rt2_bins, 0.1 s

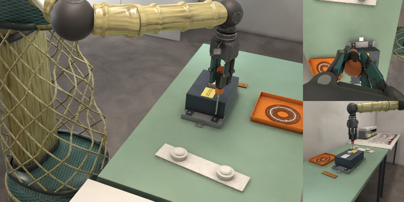R 832 -152 1014, 0 1 -100, -94 34 0, 31. Camera 1088 -1362 1701, -32 78 -54, 92 40 3

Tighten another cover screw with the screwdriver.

0 128 128 128 127 129 168 207
